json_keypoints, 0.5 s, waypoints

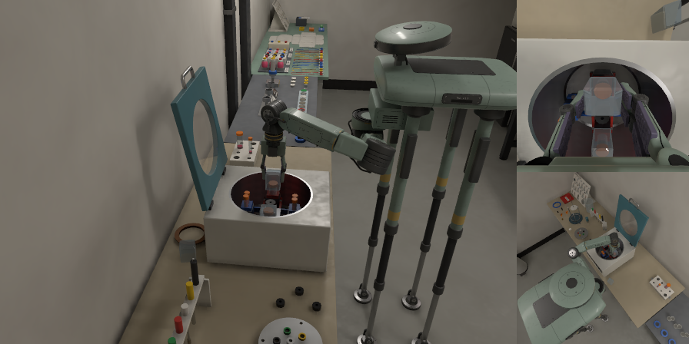R 569 214 220, 0 0 -100, -100 -1 0, 52. Base. Camera 447 1542 1036, 11 -85 -52, -99 -13 0
{"arm": {"points": [568.9, 213.8, 340.2, 604.6, 214.1, 220.1, 532.6, 213.6, 220.3]}, "base": [0.0, 0.0, 0.000]}

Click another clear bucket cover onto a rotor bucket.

{"arm": {"points": [568.2, 214.5, 304.8, 598.7, 214.2, 184.9, 539.0, 213.8, 184.6]}}
